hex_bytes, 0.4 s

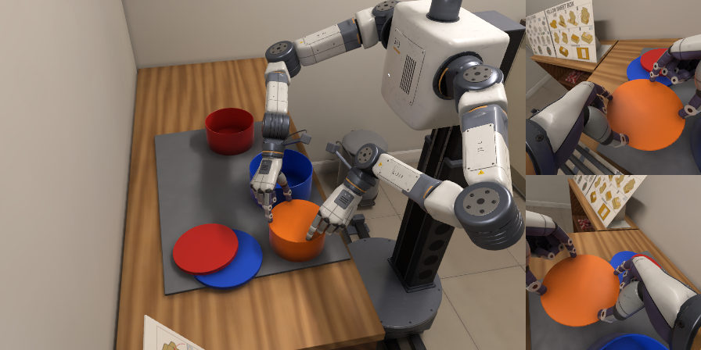R 36 824 840, 28 94 -20, -56 -1 -83, 55, tips 15 -1 124, 15 94 126, 6 43 74, -10 40 66, -22 39 60. L 136 825 775, -29 94 18, 55 1 83, 55, tips 15 1 124, 15 -94 125, 6 -44 75, -9 -40 66, -21 -39 59. Base. Camera 935, -1 64 77, 100 1 0

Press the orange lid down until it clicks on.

7D77FD8868008008006ED8008008008008008008008008008008008008008008007D77FF86E8008008006E6800800800800800800800800800800800800800800800800800800
